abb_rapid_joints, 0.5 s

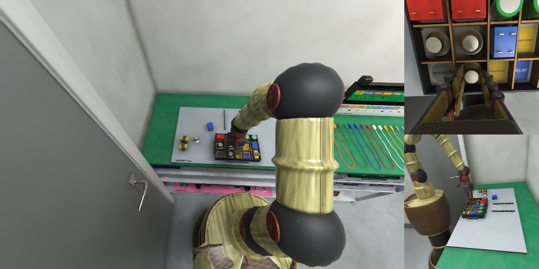R joints 8 0 45 111 1 25 3, 423 -53 903, 0 0 -100, -21 -98 0, 29. Torso joints 258. Base. Camera 45 180 1736, 54 -9 -84, -16 -99 0
MoveAbsJ [8.0,-0.5,45.4,110.6,0.5,24.5,3.4], vmax, fine, tool0;
g_MoveTo 28.6;
Set_torso [257.6];
Set_base [0.0,0.0,0.0];

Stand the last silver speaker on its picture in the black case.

MoveAbsJ [6.8,-3.9,42.0,111.7,0.4,30.3,4.8], vmax, fine, tool0;
g_MoveTo 42.6;
Set_base [0.0,-0.1,0.0];
